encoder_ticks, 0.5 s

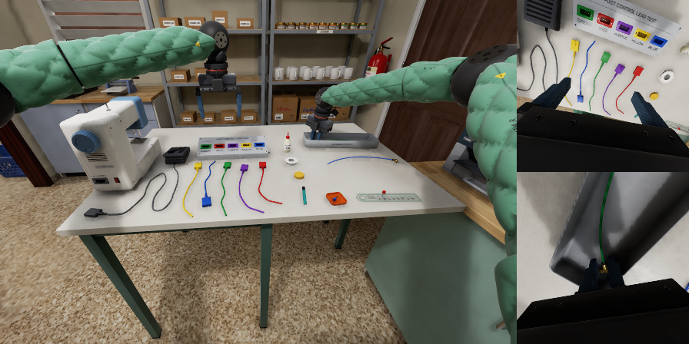R joints -65 145 42 65 124 -64 71, 1002 -427 840, 11 4 -99, -82 -57 -11, 18. L joints 108 22 -91 82 -75 98 -119, 847 -2 1044, 0 0 -100, 0 -100 0, 110. Torso joints 476. Camera 153 -17 1256, 83 -13 -55, -16 -99 0
1311,3697,2527,2787,3461,1315,2853,18,3272,2301,1018,2981,1193,3163,691,110,476

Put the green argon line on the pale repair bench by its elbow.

1309,3698,2528,2784,3462,1314,2851,0,3272,2301,1018,2981,1193,3163,691,110,476
